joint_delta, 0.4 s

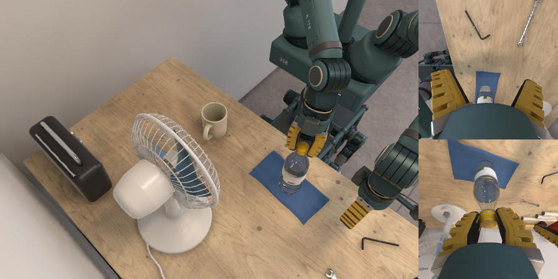R joints -40 48 2 83 -35 46 44, 557 194 212, 36 12 -93, -32 95 0, 27. L joints 26 30 13 85 -30 63 -100, 572 387 175, 0 0 -100, 99 -15 0, 87. Torso joints 147. Camera 1045 371 965, -38 -40 -83, -69 72 -3

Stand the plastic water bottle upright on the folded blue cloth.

R500501499501499498501539 L500501500499500500500501
